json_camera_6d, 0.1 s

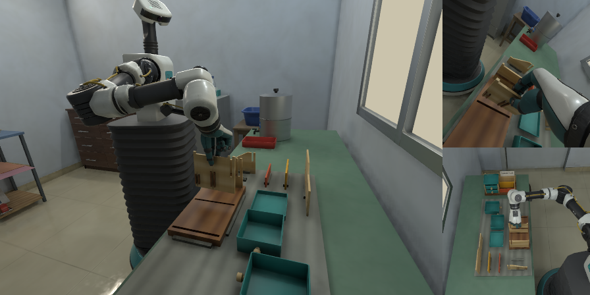R -26 38 644, 1 92 39, 32 -38 87, 1, tips 15 38 124, 23 54 125, 6 53 125, -9 38 59, -20 38 54. Base. Camera 411, -5 -95 -32
{"arm": {"position": [-0.026, 0.038, 0.644], "rotation": [-0.948, -0.115, 0.295, 0.317, -0.376, 0.871], "gripper": 0.001, "thumb": [0.015, 0.038, 0.124], "index": [0.023, 0.054, 0.125], "middle": [0.006, 0.053, 0.125], "ring": [-0.009, 0.038, 0.059], "little": [-0.020, 0.038, 0.054]}, "base": [0.000, 0.000, 0.000]}

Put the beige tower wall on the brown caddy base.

{"arm": {"position": [-0.030, 0.061, 0.643], "rotation": [-0.945, -0.109, 0.309, 0.327, -0.371, 0.869], "gripper": 0.000, "thumb": [0.017, 0.054, 0.117], "index": [0.021, 0.046, 0.122], "middle": [0.005, 0.045, 0.121], "ring": [-0.010, 0.038, 0.059], "little": [-0.020, 0.038, 0.054]}, "base": [0.000, 0.000, 0.000]}
